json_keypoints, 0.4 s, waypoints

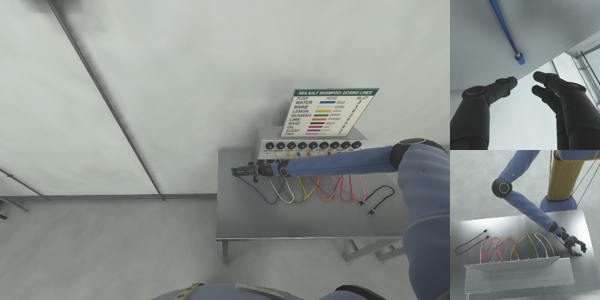R 808 -99 926, 50 62 -60, -59 76 29, 29, tips 0 -27 177, 15 25 178, -15 25 178. Base. Camera 141 -9 1745, 73 -1 -68, -1 -100 0
{"arm": {"points": [747.9, -173.4, 998.1, 822.8, -117.9, 918.6, 794.1, -80.7, 932.6], "thumb": [0.0, -26.6, 176.6], "index": [15.2, 25.0, 178.2], "middle": [-15.2, 24.8, 177.7]}, "base": [0.0, 0.0, 0.000]}

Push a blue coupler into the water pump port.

{"arm": {"points": [750.1, -171.1, 969.9, 822.3, -112.9, 890.9, 798.0, -81.4, 902.8], "thumb": [0.0, -20.6, 175.4], "index": [15.2, 20.2, 177.5], "middle": [-15.2, 21.0, 177.1]}}
